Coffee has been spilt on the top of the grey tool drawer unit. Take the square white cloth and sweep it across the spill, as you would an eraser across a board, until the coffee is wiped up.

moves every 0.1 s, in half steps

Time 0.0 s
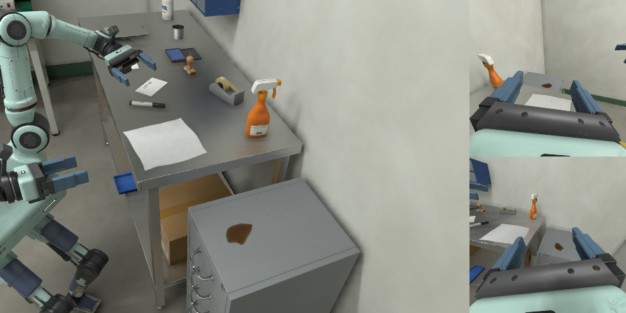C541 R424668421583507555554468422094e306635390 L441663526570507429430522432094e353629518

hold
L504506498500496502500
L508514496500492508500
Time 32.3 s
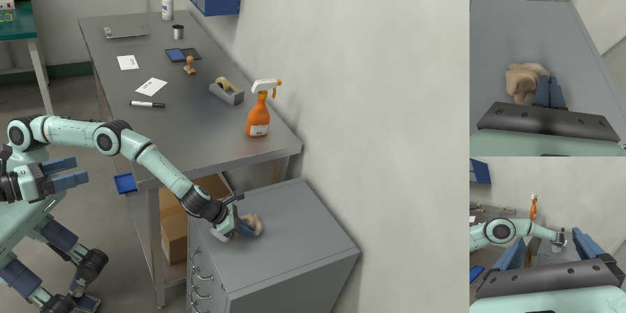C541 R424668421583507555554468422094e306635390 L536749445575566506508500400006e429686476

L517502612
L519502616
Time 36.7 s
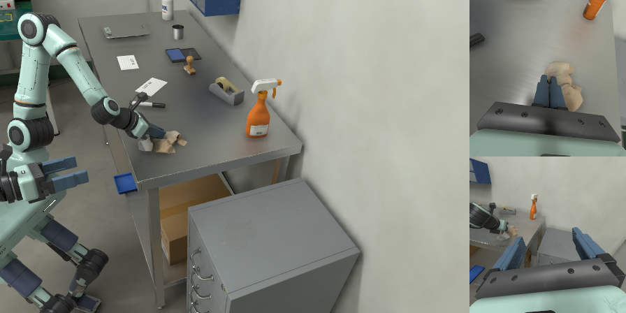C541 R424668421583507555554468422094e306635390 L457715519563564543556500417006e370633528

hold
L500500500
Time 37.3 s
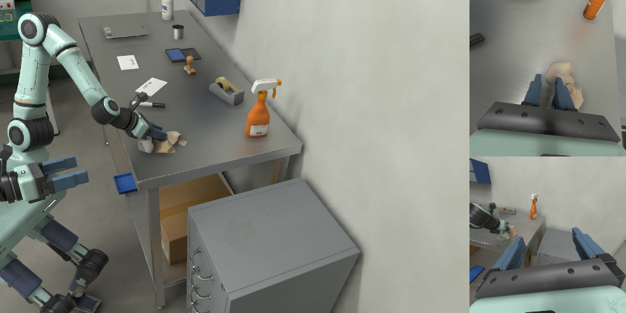C541 R424668421583507555554468422094e306635390 L457715519563564543556500417042e370633528

L500494500500500500518
L500492500500500500526
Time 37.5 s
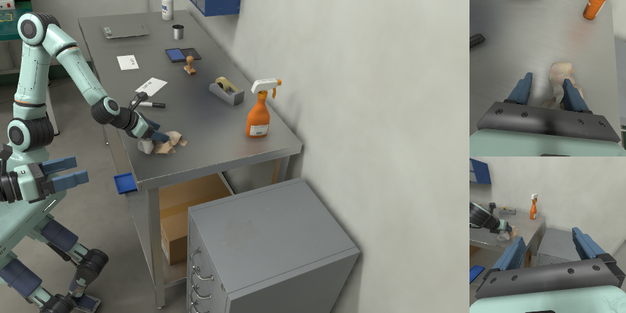C541 R424668421583507555554468422094e306635390 L457715519563564543556500417060e369633528

L498476498e484502516
L492454494500500500518
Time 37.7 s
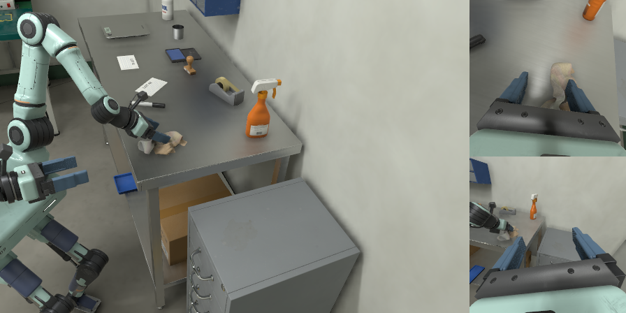C541 R424668421583507555554468422094e306635390 L457714518563564543556500417076e369633528

L480426488
L468402480
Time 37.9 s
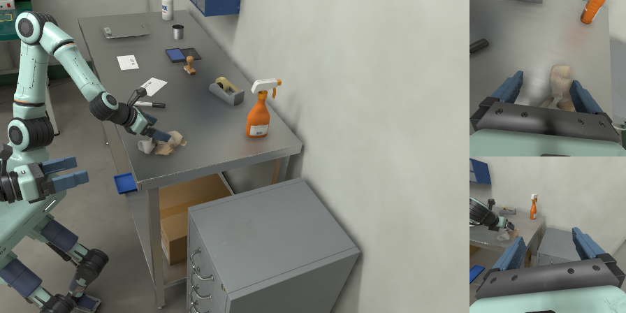C541 R424668421583507555554468422094e306635390 L456709518563564543556500417094e366634530

L454388470
L442386463
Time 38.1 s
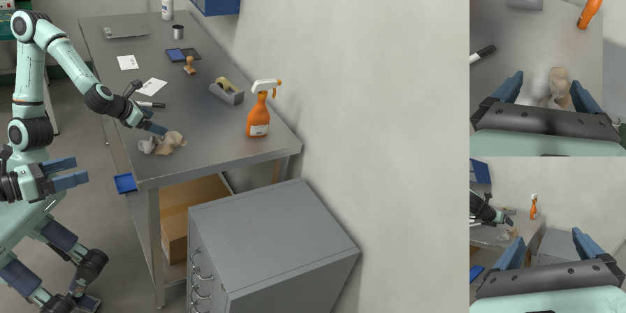C541 R424668421583507555554468422094e306635390 L453701516564564543556500417094e361634533

L438400459
L440418461
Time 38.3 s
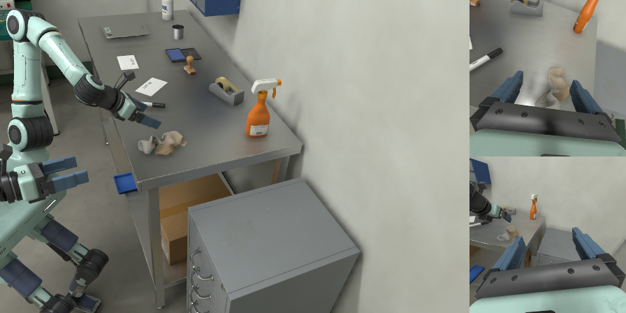C541 R424668421583507555554468422094e306635390 L448692513564564543556500417094e357635536

L454444470
L472468482
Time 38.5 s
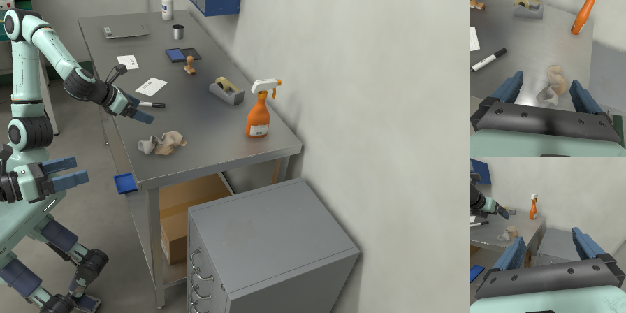C541 R424668421583507555554468422094e306635390 L445688511564564543556500417094e354636537

hold
hold
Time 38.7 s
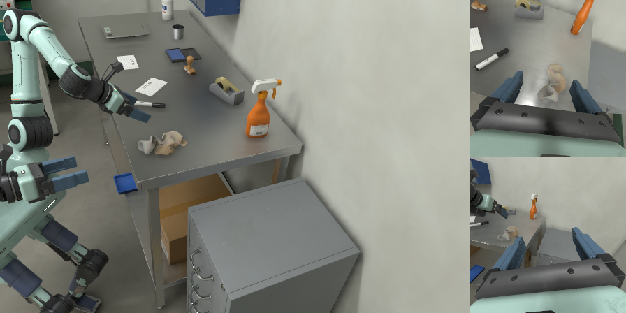C541 R424668421583507555554468422094e306635390 L443685509563564543556500417094e354636537

hold
hold
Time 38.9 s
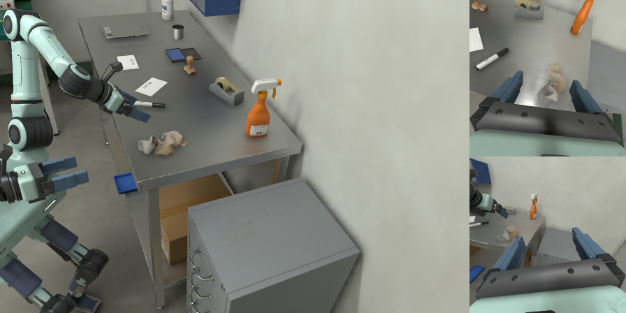C541 R424668421583507555554468422094e306635390 L442685509563564543556500417094e354636537

hold
hold
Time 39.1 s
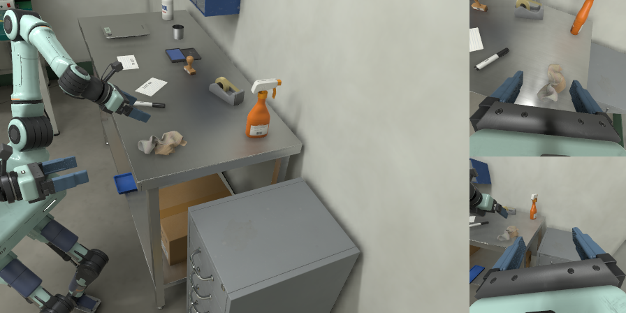C541 R424668421583507555554468422094e306635390 L442685509563564543556500417094e354636537

hold
hold
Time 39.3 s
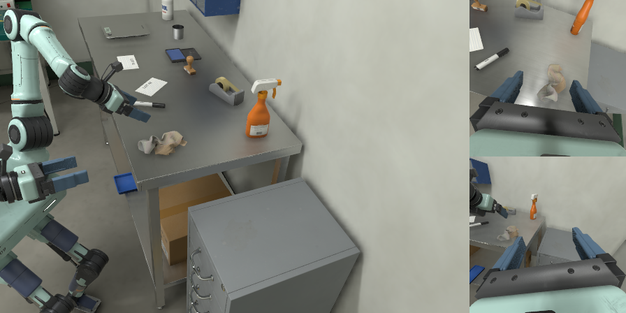C541 R424668421583507555554468422094e306635390 L442685509563564543556500417094e354636537

hold
hold
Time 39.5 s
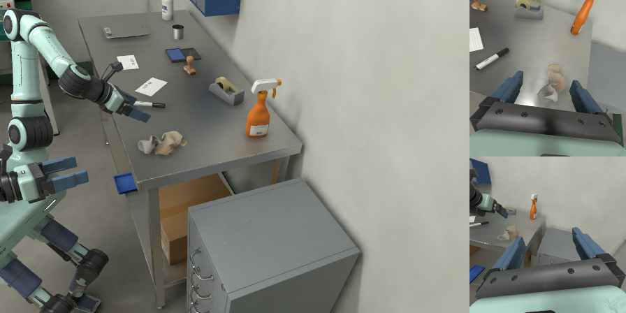C541 R424668421583507555554468422094e306635390 L442685509563564543556500417094e354636537

hold
hold
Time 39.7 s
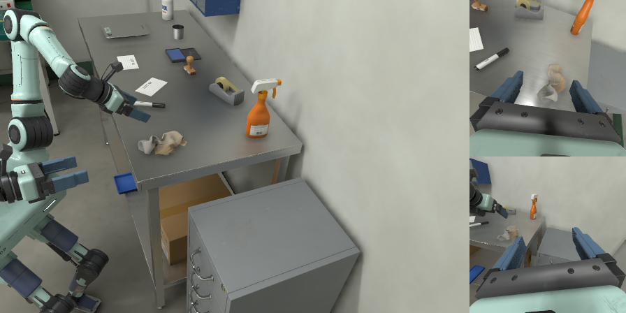C541 R424668421583507555554468422094e306635390 L442685509563564543556500417094e354636537

hold
hold
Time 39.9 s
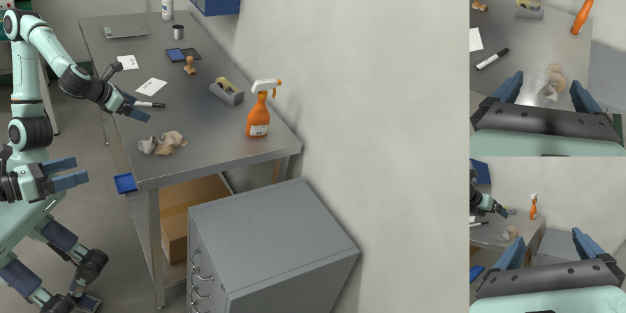C541 R424668421583507555554468422094e306635390 L442685509563564543556500417094e354636537

hold
hold
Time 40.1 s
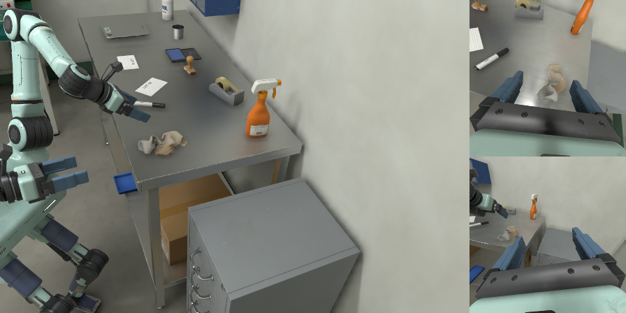C541 R424668421583507555554468422094e306635390 L442685509563564543556500417094e354636537

done
